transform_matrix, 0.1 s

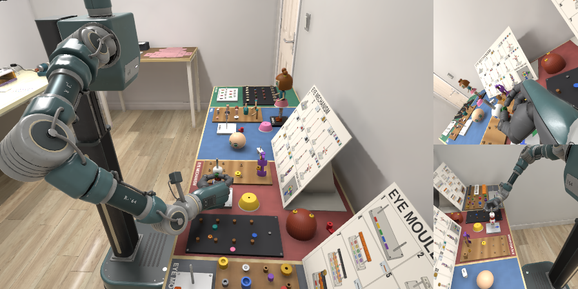R 407 -224 110, -1 99 -16, 100 1 0, 3, tips 18 33 107, 19 57 108, 7 44 67, -10 42 59, -21 41 54. Base. Camera 473 -872 615, -8 85 -52, 100 8 -4
matrix: 0.000 1.000 -0.005 0.407 0.157 0.005 0.988 -0.224 0.988 -0.001 -0.157 0.110; gripper: 0.003; thumb: 0.018 0.033 0.107; index: 0.019 0.057 0.108; middle: 0.007 0.044 0.067; ring: -0.010 0.042 0.059; little: -0.021 0.041 0.054
base: 0.000 0.000 0.000

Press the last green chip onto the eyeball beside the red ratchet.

matrix: 0.000 1.000 -0.006 0.408 0.158 0.005 0.988 -0.216 0.988 -0.001 -0.158 0.109; gripper: 0.000; thumb: 0.018 0.040 0.104; index: 0.020 0.050 0.103; middle: 0.007 0.044 0.065; ring: -0.011 0.043 0.058; little: -0.021 0.041 0.052
